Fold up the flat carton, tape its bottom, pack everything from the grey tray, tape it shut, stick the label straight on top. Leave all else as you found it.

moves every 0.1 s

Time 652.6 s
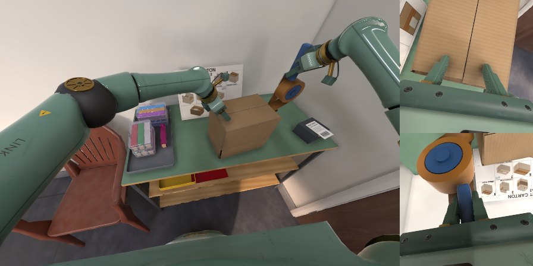C550 R590569387484577562405505469022e617553287 L526600360555581518532500405065e445540302 E493550

R484500495
R492498497500500500500
hold
hold
hold
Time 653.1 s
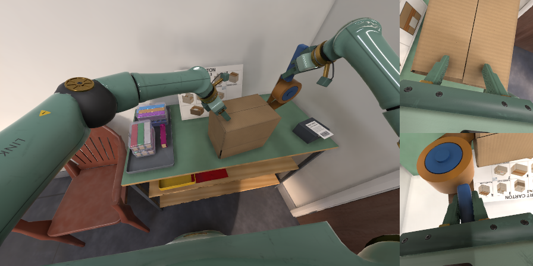C550 R588569385485577562405506469022e617554287 L526600360555581518532500405065e445540302 E493550

hold
R496499499
R493499498
hold
hold
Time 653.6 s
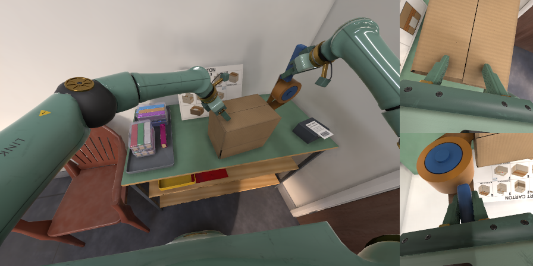C550 R586569385487577562405508470022e616554287 L526600360555581518532500405065e445540301 E493550

hold
R495499499
R494497499
R492488498499499502500
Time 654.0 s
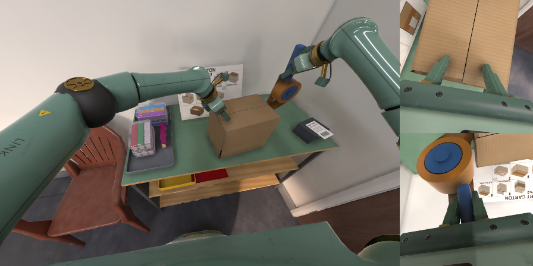C550 R586569385487577562405509470022e616554287 L526600360555581518532500405065e445540301 E493550

R491478498500499501500
R490472498501499501500
R490473498501500501500
R488479497501500499500 L500506499
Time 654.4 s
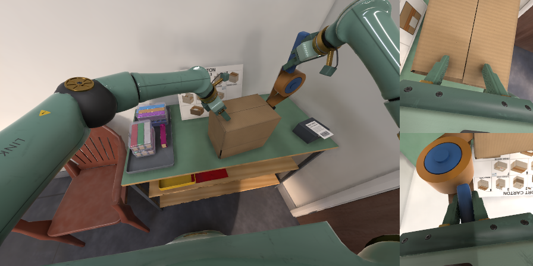C550 R584559384491577564406514470022e615550290 L526600360555581518532500405065e445540302 E493550

R486487496501499498500
R485491496501499497500
R485492496501499497500
R483495495501499496500
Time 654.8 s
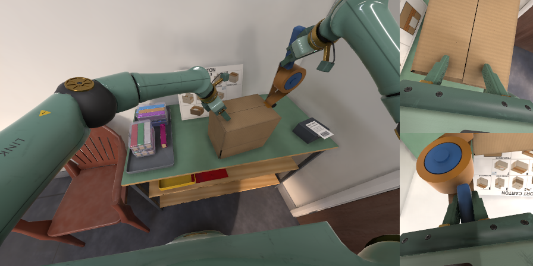C550 R579555383497575566407523470022e613548292 L526600360555581518532500405065e445540302 E493550

R481498495502499495500
R480499495502499496500
R480500494501500497500
R478501494500500497500
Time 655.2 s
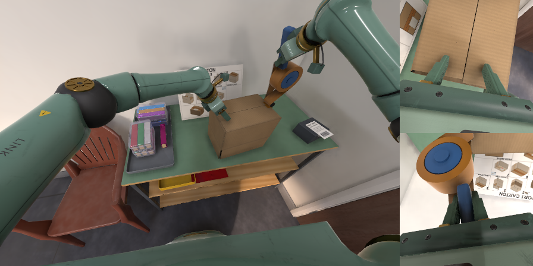C550 R571554380504573568410532471022e612548294 L526600360555581518532500405065e445540302 E493550

R478503494500499497500
R479504495501499497500
R480504495501500497500
R480504495501500496500
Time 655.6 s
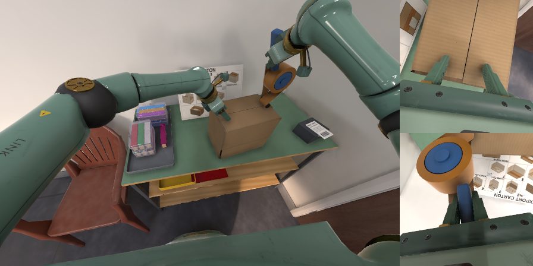C550 R563554378508571569412538471022e608548297 L527600360555581518532500405065e445540302 E493550

R481504495501500497500
R487503497
hold
hold
hold
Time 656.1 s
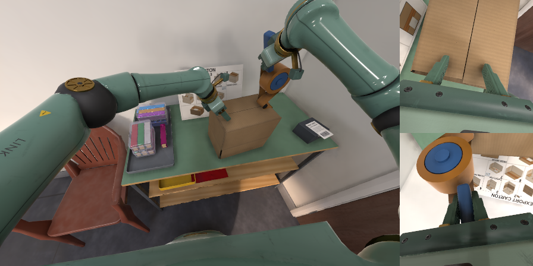C550 R559555376510570570413541472022e606548299 L527600360555581518532500405065e445540302 E493550

hold
Le500511499
Le499520499
Le499524498
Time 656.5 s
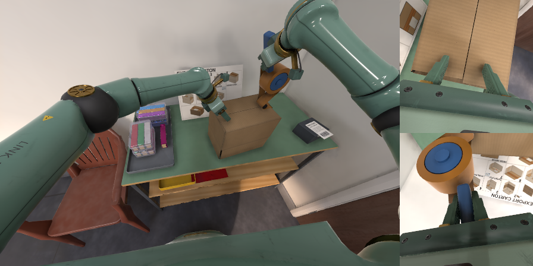C550 R559555376510571570413541472022e606548299 L527600360555581518532500405065e444543302 E493550

R499502500500500500500 Le500525498
Le502525497
R500502501 L499507500e504525496
L499505499499500501464e504523495
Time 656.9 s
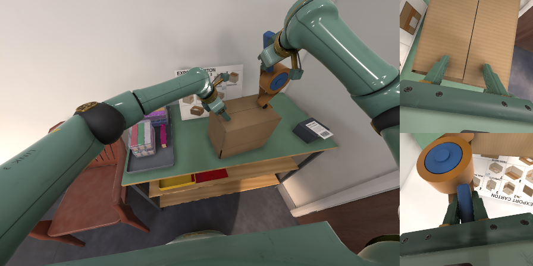C550 R559555376511571570413541472022e606548299 L527600360555581518532500405066e444552300 E493550

R498502500 L501493495500499499500e496513498
R495503499500500500500 L502479492502497497500
R492503498 L506477491506493494500
R490503497500500500500 L509488490508489491500
